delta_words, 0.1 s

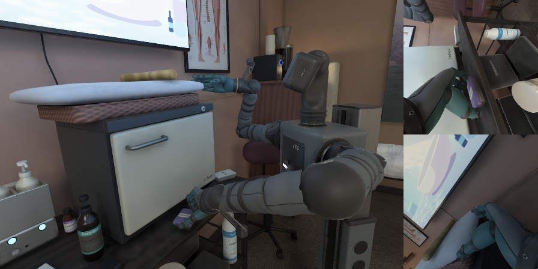R 7 -18 926, -78 -3 -62, -61 -19 77, 96, tips 15 -12 123, 21 106 124, 4 106 125, -13 107 122, -28 104 102. L -66 400 610, -71 66 25, -33 1 -95, 50, tips 15 -4 124, 15 -94 126, 6 -45 63, -10 -41 57, -22 -41 51. Camera 423, -1 22 98, 100 6 0

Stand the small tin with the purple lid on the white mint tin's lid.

R right 0 tipaway 0 L right 24 up 12 away 23 tipaway 0 close 15t501481499i501519501m500500500r499499499l500500500
